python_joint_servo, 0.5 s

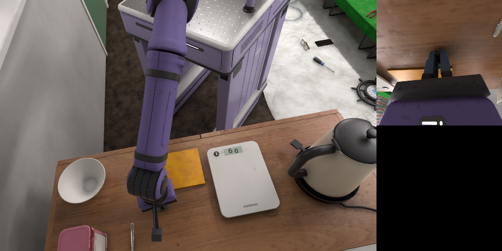R joints -45 74 -23 59 29 51 147, 885 378 17, 0 0 -100, 79 -61 0, 9. Camera 963 590 713, -41 -36 -84, -57 82 -7
arm.servo_j([-0.788, 1.300, -0.404, 1.038, 0.505, 0.895, 2.571])
arm.gripper.move(0.009)

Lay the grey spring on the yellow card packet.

arm.servo_j([-0.783, 1.272, -0.392, 1.058, 0.488, 0.893, 2.503])
arm.gripper.move(0.000)
